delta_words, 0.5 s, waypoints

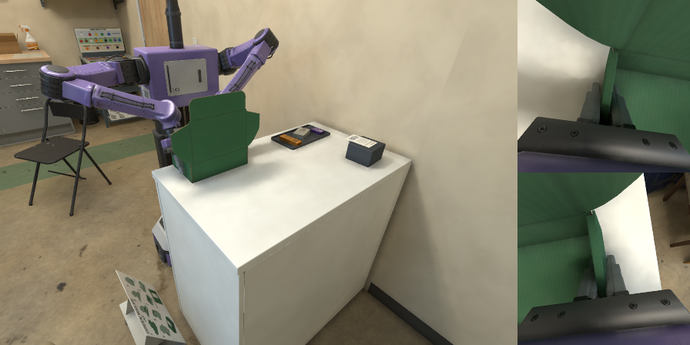R -252 514 841, 28 90 -35, -77 -1 -64, 13. L -59 511 987, 34 88 -34, -78 6 -63, 16. Base. Camera 1442, 2 52 85, 100 -4 0

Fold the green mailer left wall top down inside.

R near 1 tipright 1 close 6 L down 12 near 2 tipnear 1 tipright 1 close 3 B500500500
